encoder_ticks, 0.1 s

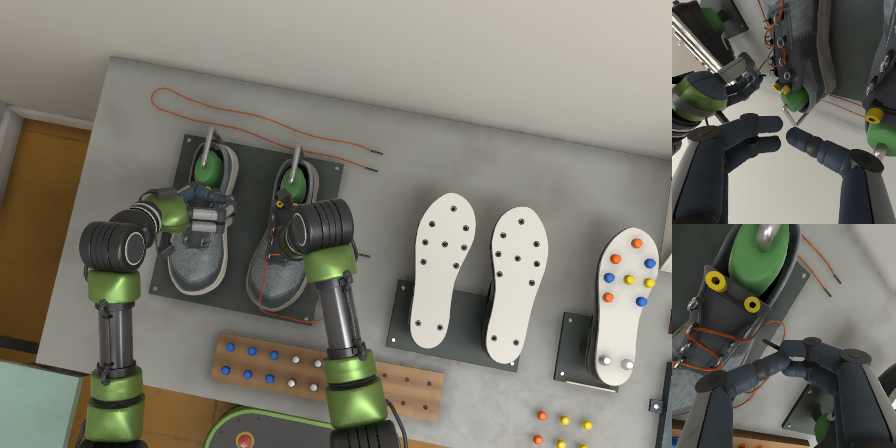R joints -22 34 63 22 -97 72, 652 13 115, 30 -16 -94, 59 -74 32, 0, tips 0 -3 129, 12 5 132, -12 4 131. L joints 9 13 94 17 -71 -105, 656 169 185, 37 -77 -51, 50 63 -59, 3, tips 0 11 130, 12 -10 131, -12 -10 131. Torso joints 674. Base. Camera 489 -66 1452, 13 4 -99, 19 -98 -1
1800,2434,2763,2303,949,2864,0,0,-3,129,12,5,132,-12,4,131,2155,2197,3116,2245,1238,849,3,0,11,130,12,-10,131,-12,-10,131,674,0,0,2048

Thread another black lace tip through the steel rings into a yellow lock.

1794,2439,2741,2303,966,2863,0,0,0,127,12,1,129,-12,1,129,2154,2196,3118,2244,1238,850,4,0,11,130,12,-10,131,-12,-9,131,674,0,0,2048
